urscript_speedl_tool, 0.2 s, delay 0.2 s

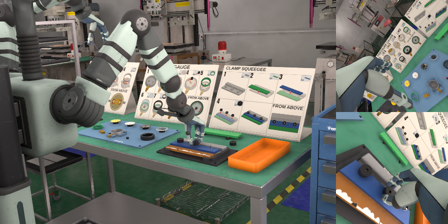R 70 450 1363, 0 100 0, 69 0 72, 18, tips 12 25 104, 19 54 104, 6 56 105, -8 36 47. L -289 79 1608, 0 100 0, -64 0 -77, 81, tips 13 10 103, 18 -89 104, 3 -89 105, -11 -90 102. Base. Camera 1298, -1 24 97, 100 6 0

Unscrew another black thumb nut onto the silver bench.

speedl(in_tool([-0.002, -0.005, 0.001, 0.00, 0.01, -2.18]), a=5) # right
rq_move(244) # right
set_thumb([0.000, 0.000, 0.000]) # right
set_index([0.000, 0.000, 0.000]) # right
set_middle([0.000, 0.000, 0.000]) # right
set_ring([0.000, 0.000, 0.000]) # right
speedl(in_tool([0.003, 0.000, 0.000, 0.00, 0.00, 0.00]), a=5) # left
rq_move(0) # left
set_thumb([0.000, 0.000, 0.000]) # left
set_index([0.000, 0.000, 0.000]) # left
set_middle([0.000, 0.000, 0.000]) # left
set_ring([0.000, 0.000, 0.000]) # left
set_base([0.000, 0.000, 0.00])
